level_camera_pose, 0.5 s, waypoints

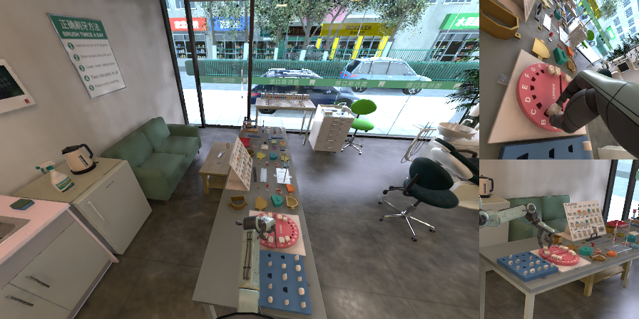R 148 885 504, 17 98 -12, 56 0 83, 12, tips 20 33 148, 21 75 150, 8 54 76, -13 52 67. Base. Head 5 36. Camera 939, 0 59 81, 100 0 0
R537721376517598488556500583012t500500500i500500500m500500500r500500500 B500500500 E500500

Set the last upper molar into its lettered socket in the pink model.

R537726376517598488556500583000t503522494i504479493
